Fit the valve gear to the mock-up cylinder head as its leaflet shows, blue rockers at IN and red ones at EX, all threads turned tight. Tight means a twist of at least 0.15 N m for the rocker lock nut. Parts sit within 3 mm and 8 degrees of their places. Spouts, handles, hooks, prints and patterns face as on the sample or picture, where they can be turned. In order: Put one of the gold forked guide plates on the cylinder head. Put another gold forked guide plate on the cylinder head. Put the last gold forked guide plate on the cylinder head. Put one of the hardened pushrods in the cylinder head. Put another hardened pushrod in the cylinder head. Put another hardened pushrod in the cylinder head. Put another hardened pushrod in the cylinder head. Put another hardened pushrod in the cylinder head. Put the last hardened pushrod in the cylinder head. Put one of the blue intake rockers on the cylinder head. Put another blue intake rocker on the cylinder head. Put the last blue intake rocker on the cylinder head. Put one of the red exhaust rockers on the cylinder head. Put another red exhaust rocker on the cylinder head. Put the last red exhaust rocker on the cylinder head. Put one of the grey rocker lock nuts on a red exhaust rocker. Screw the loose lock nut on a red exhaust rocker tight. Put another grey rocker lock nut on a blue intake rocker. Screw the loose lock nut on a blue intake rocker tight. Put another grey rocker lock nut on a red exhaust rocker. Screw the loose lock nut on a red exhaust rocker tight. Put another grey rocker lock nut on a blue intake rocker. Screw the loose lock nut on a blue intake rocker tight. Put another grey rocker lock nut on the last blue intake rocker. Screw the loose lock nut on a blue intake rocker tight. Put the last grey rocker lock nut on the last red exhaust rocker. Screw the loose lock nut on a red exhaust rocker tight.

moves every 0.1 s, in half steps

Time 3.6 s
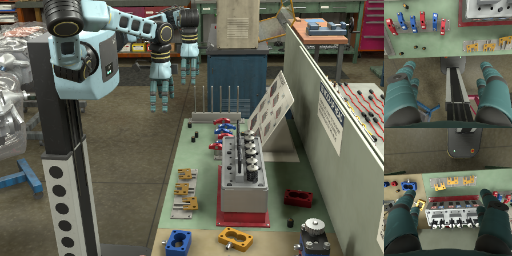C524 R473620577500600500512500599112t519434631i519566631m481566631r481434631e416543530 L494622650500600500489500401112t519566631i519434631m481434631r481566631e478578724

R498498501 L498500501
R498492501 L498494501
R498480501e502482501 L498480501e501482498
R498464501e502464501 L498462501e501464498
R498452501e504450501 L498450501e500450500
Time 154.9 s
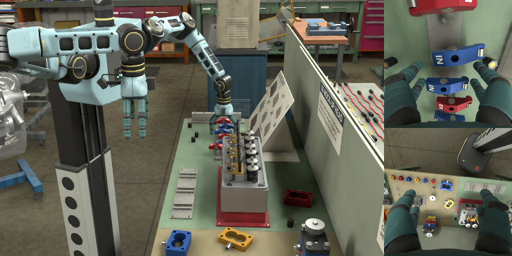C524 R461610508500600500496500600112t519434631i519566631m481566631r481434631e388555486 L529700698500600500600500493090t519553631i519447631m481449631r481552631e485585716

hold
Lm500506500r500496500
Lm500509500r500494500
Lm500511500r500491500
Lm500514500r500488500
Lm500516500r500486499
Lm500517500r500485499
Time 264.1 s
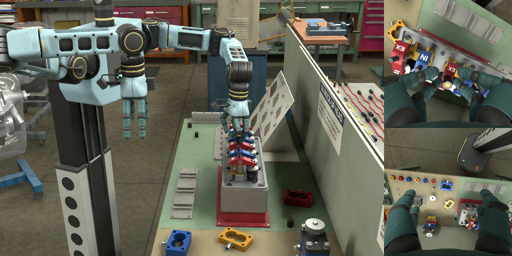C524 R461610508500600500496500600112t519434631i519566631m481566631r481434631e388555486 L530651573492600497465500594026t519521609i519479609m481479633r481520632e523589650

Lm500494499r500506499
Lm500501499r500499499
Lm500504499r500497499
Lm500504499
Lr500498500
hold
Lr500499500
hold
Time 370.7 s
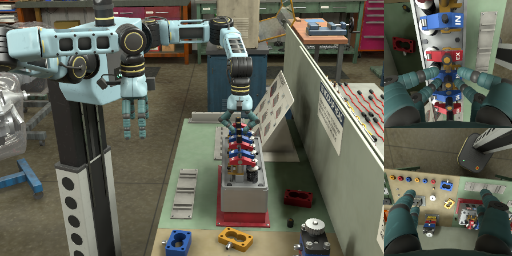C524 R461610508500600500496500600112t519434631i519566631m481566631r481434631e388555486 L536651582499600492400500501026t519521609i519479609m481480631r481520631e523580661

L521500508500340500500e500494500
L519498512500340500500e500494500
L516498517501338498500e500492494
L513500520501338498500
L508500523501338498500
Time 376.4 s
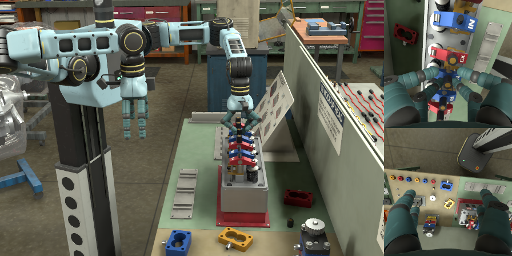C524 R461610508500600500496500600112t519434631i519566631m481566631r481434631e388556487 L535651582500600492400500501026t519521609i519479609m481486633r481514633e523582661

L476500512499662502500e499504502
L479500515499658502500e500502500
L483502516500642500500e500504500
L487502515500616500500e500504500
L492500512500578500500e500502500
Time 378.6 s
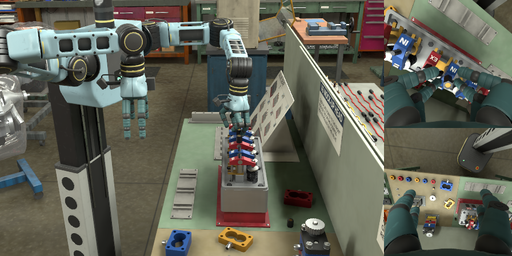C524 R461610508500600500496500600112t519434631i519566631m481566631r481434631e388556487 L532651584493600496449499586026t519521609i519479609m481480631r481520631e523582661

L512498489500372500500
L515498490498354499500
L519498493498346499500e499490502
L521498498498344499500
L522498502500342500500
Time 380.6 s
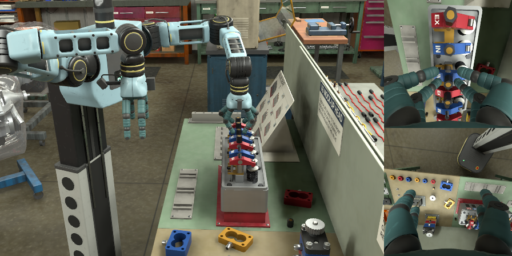C524 R461610508500600500496500600112t519434631i519566631m481566631r481434631e388556487 L535651591500600508600500506026t519521609i519479609m481480631r481520631e523580661

L476500495502346501500e502498494
L479500492500362500500
L483498493500386500500
L491500495500424500500
L494500498
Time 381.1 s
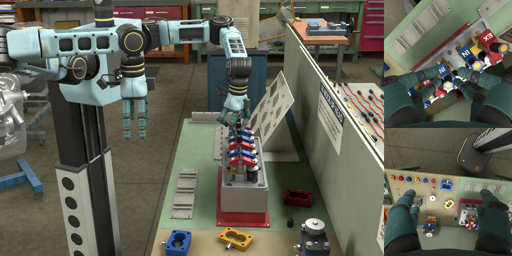C524 R461610508500600500496500600112t519434631i519566631m481566631r481434631e388555486 L532651590494600506564499577026t519521609i519479609m481480631r481520631e523580660

hold
hold
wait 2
Lm500509500r500491500
hold
hold
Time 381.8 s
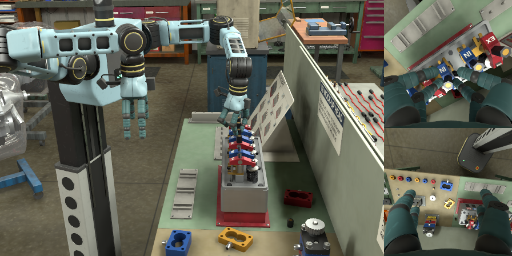C524 R461610508500600500496500600112t519434631i519566631m481566631r481434631e388555486 L532651590493600506562499579026t519521609i519479609m481485632r481515632e523580660

Lm500506499r500493499
Lm500509498r500489497
Lm500512496r500486495
Lm500515494r500483493
Lm500517493r500482493
Lm500518492
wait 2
L503500505500528500500
L506500508500560500500
L511500512500600500500
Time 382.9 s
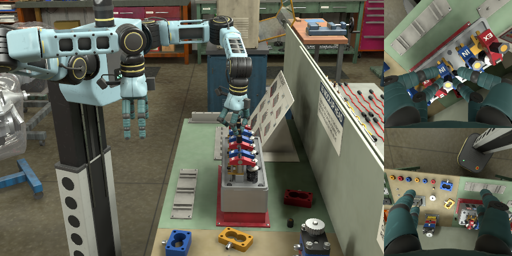C524 R461610508500600500496500600112t519434631i519566631m481566631r481434631e388555486 L532651590494600507570499571026t519521609i519479609m481486632r481514632e523580660

L515500513500628500500
L520500510500646500500
L521500506500654500500
L523500500500656500500
L520500495500656500500e500494500
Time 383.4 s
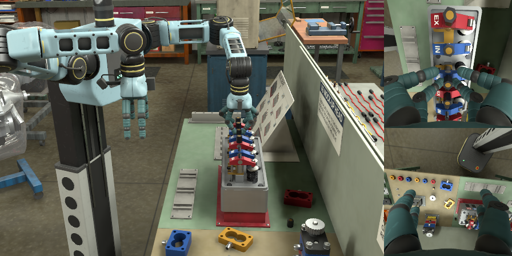C524 R461610508500600500496500600112t519434631i519566631m481566631r481434631e388555486 L536651591502600508599500484026t519521609i519479609m481486632r481514632e523580661

L519500491500656500500e500494500
L517500486500658500500e500494500
L513500483500658500500e499496498
L507500481500658500500
L502500480500656500500
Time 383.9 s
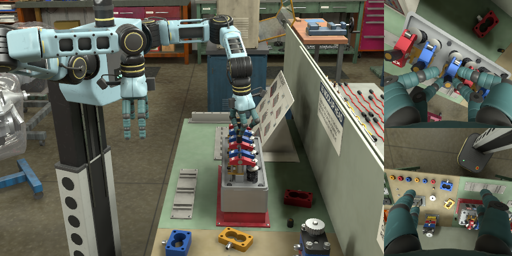C524 R461611508500600500496500600112t519434631i519566631m481566631r481434631e388556486 L540651588508600503533500406026t519521609i519479609m481486632r481514633e523579661

L498498479498656499500
L493498479498658499500
L489500482498658499500e501500498
L484500483498658499500
L479500488500658500500
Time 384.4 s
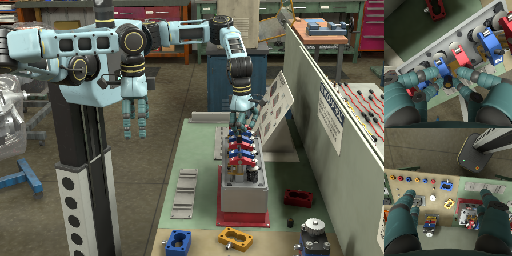C524 R461610508500600500496500600112t519434631i519566631m481566631r481434631e388556487 L539651584506600494432500426026t519521609i519479609m481486632r481514633e523580661

L478500491500658500500
L476500497500658500500
L475500501500656500500
L475500507499656502500
L476500512499656502500
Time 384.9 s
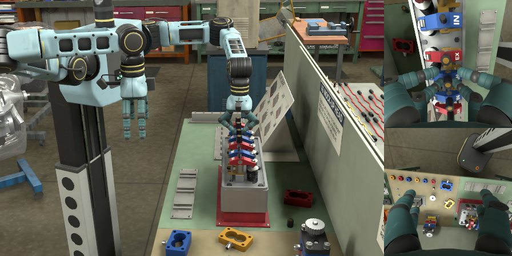C524 R461610508500600500496500600112t519434631i519566631m481566631r481434631e388556486 L534651582498600492403500525026t519521609i519479609m481486632r481514633e523581661

L479500515499654502500e501502498
L483500516499638502500e501498498
L487500517500616500500
L492500512500576500500
L495500509500542500500
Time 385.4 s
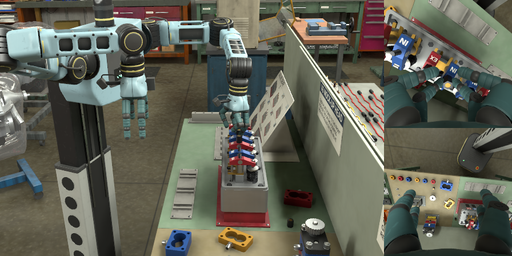C524 R461610508500600500496500600112t519434631i519566631m481566631r481434631e388555486 L531651585492600497458500591026t519521609i519479609m481486632r481514633e523581661

hold
hold
hold
hold
Lm500493500r500508500
Lm500489500r500511500
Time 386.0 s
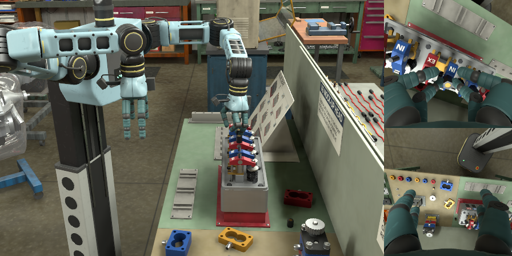C524 R461610508500600500496500600112t519434631i519566631m481566631r481434631e388555486 L531651585492600498465499594026t519521609i519479609m481485632r481514632e523582661

hold
L499498502r500505500
Lm500501499r500499499
Lm500504499r500497499
Lr500497499
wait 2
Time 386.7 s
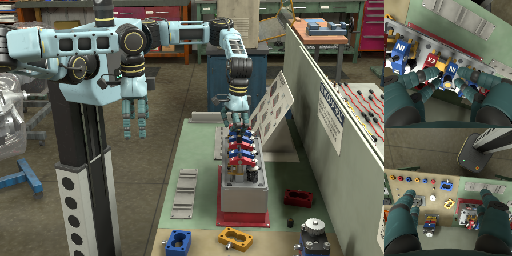C524 R461610508500600500496500600112t519434631i519566631m481566631r481434631e388555486 L531651585492600498465499594026t519521609i519479609m481480631r481521632e523582661

L501498496500464500500
L504496493500424500500
L510496488500382500500
L514498487498360499500
L517498490498346499500e498496499
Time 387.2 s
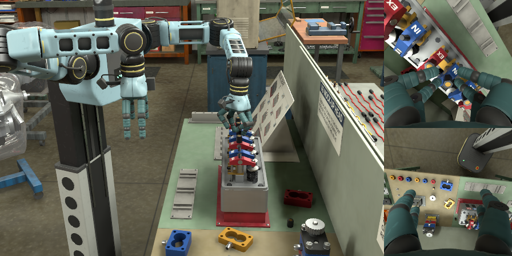C524 R461610508500600500496500600112t519434631i519566631m481566631r481434631e388555486 L533651583494600494424499564026t519521609i519479609m481480631r481520631e523582661

L521500493498340499500e500492500
L523498500500338500500e500492500
L522498504500338500500e500494500
L520500510500338500500e500494500
L519500514501338498500e500494500
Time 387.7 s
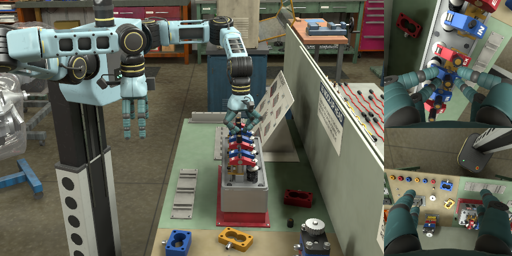C524 R461610508500600500496500600112t519434631i519566631m481566631r481434631e388555486 L537651582502600492408499461026t519521609i519479609m481480631r481520631e523580661

Re502494501 L515500519501338498500e501492498
L512498522501338498500e501496498
Re502502501 L507498525501338498500e501494498
L503498526501338498500e500496494
L497500526501338498500
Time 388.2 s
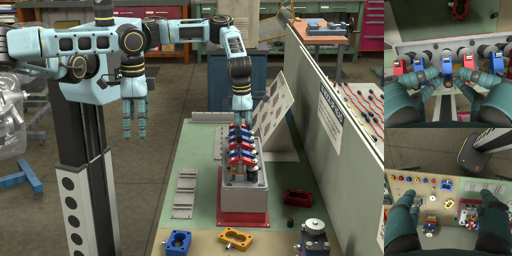C524 R461610508500600500496500600112t519434631i519566631m481566631r481434631e388555486 L540651587508600499494500400026t519521609i519479609m481480631r481520631e523579661

L491498524500338500500
L488498521500338500500
L484498520500340500500
L481500515500350500500
L480500511500368500500
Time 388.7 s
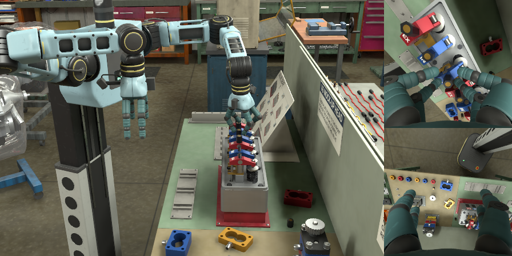C524 R461610508500600500496500600112t519434631i519566631m481566631r481434631e388556487 L538651591504600507586500449026t519521609i519479609m481480631r481520631e523580661

L486500506500408500500
hold
L497498503502480501500
hold
hold
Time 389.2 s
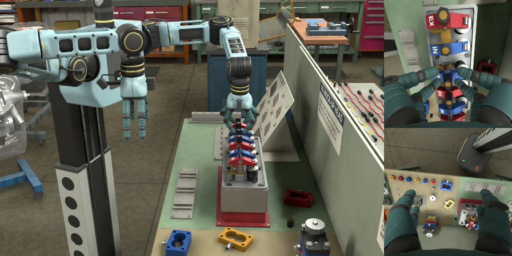C524 R461610508500600500496500600112t519434631i519566631m481566631r481434631e388556487 L536651591501600509599500487026t519521609i519479609m481480631r481520631e523580661

L498500501
hold
Lm500509500r500491500
hold
hold
Lm500506499r500493499
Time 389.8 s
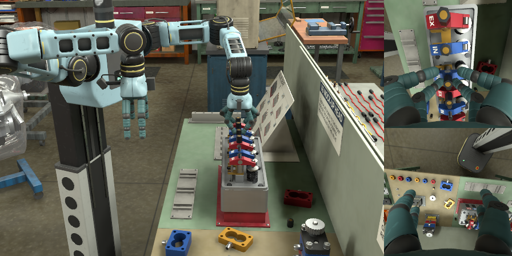C524 R461610508500600500496500600112t519434631i519566631m481566631r481434631e388556487 L536651591501600509599500487026t519521609i519479609m481485632r481515632e523580660

Lm500510498r500490497
Lm500513497r500487496
Lm500515495r500484494
Lm500518493r500482493
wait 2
L503500503500530500500
L508500500500562500500
L513500498500602500500
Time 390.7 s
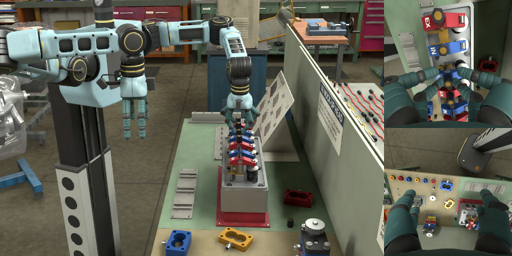C524 R461610508500600500496500600112t519434631i519566631m481566631r481434631e388556487 L537651591502600509597500475026t519521609i519479609m481486633r481514632e523580661

L515500492498630499500
L516500488498648499500
L513500483498658499500
L510500480500660500500e500500500
L504500478500662500500e500498500
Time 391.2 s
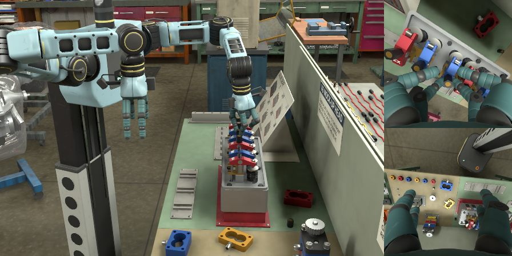C524 R461610508500600500496500600112t519434631i519566631m481566631r481434631e388556487 L540651588508600503534500406026t519521609i519479609m481486633r481514632e523581661

L498500477498660499500e500498500
L494500477498660499500
L487500480498660499500
L482500482498662499500
L479500486498662499500
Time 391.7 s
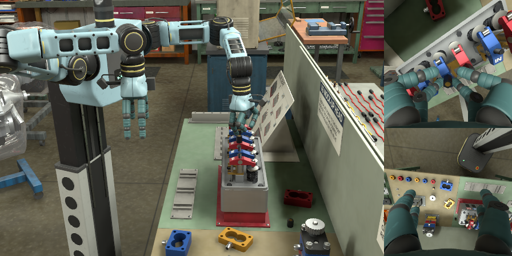C524 R461610508500600500496500600112t519434631i519566631m481566631r481434631e388556486 L539651584506600494432500427026t519521609i519479609m481486633r481514632e523581661

L476500491498662499500
L474500495498660499500
Re501498502 L473500500500660500500e501502498
L473500507500660500500m500504497r500496498e500504500
L476500512499658502500m500506496r500494497e501504498
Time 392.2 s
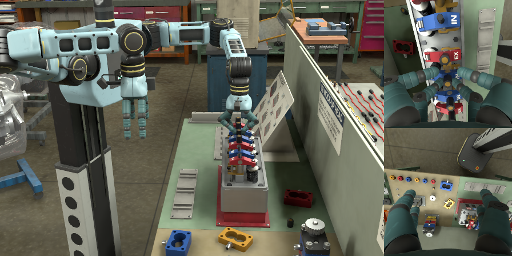C524 R461610508500600500496500600112t519434631i519566631m481566631r481434631e388556487 L534651582498600492404500528026t519521609i519479609m481485633r481514632e523582661

L480500513499642502500m500508496r500492496e499504498
L486500513499618502500m500512495r500490495
L491500510500578500500m500516493r500487494
Lm500517493r500485493
hold
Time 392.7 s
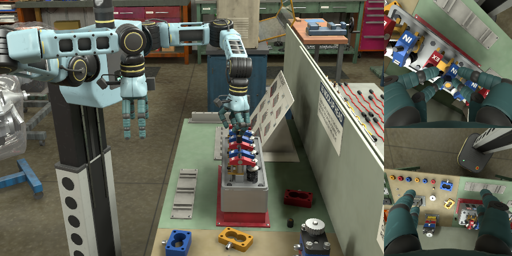C524 R461610508500600500496500600112t519434631i519566631m481566631r481434631e387556487 L531651584493600496448500586026t519521609i519479609m481485632r481514631e523583661

hold
hold
L501498504
Lm500493500r500507500
Lm500489500r500511500
Lm500490499
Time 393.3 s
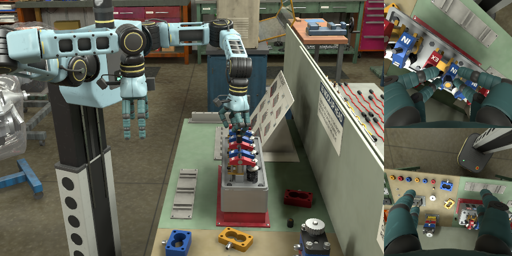C524 R461610508500600500496500600112t519434631i519566631m481566631r481434631e388556487 L531651584493600496450500587026t519521609i519479609m481479632r481521631e523583661

Lm500495500r500506500
Lm500502500r500499500
Lm500504500r500496500
Lm500504500
hold
hold
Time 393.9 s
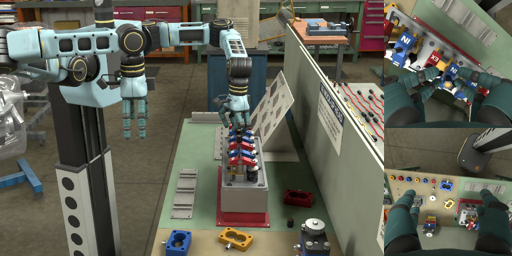C524 R461610508500600500496500600112t519434631i519566631m481566631r481434631e388556487 L531651584493600496450500587026t519521609i519479609m481480631r481520631e523582661

hold
Re503488497 L499486502e501486498
L498470501
L498444501
L497428503
L499430504
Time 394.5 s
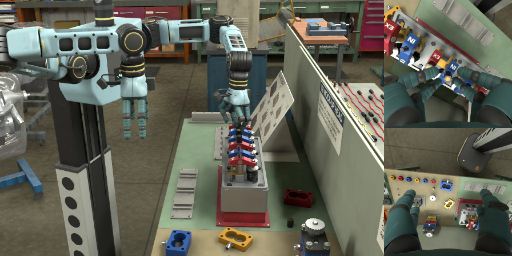C524 R461610508500600500496500600112t519434631i519566631m481566631r481434631e388555486 L531644584493600496450500587026t519521609i519479609m481480631r481520631e523579662

L499444504
L499466504
L498482501
hold
hold
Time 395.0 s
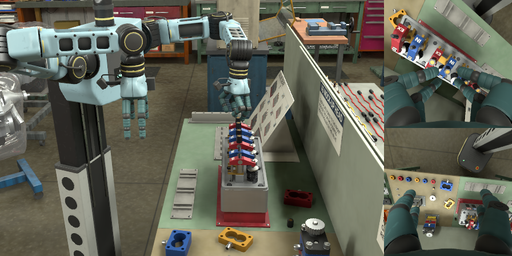C524 R461610508500600500496500600112t519434631i519566631m481566631r481434631e388555486 L531637584493600496450500587026t519521609i519479609m481480631r481520631e523576662

hold
B501498499
B505491494
B511480488
B517469481
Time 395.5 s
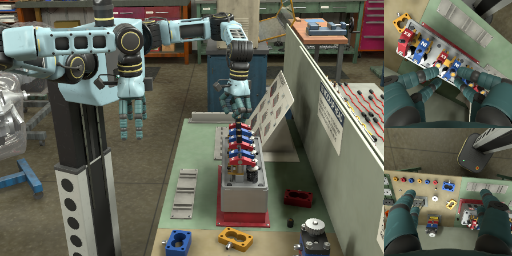C524 R460610503500600499498501600112t519434631i519566631m481566631r481434631e386555483 L531637578492600495452500588026t519521609i519479609m481480631r481520631e524576656

B521459476
B525451470
B528445467
B530441464
B531439464
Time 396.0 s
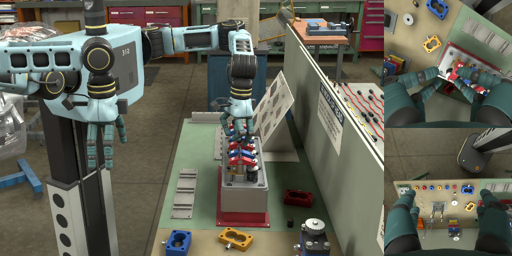C524 R448610466500600500510500600112t519434631i519566631m481566631r481434631e374555458 L528637532492600497462500593026t519521609i519479609m481480631r481520631e530576615

L497498503 B531440464
B530442465
B528446467
B525453471
B520461476
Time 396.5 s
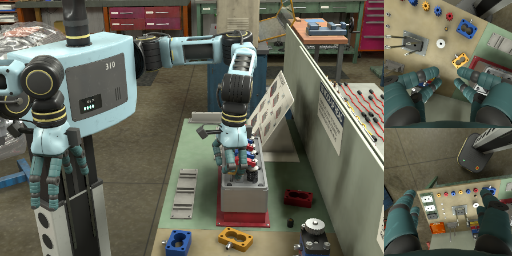C524 R432611430500600500521499598112t519434631i519566631m481566631r481434631e357555431 L519637487492600499473499596026t519521609i519479609m481480631r481520631e531576569

B515470481
B510480488
B505491495
hold
hold
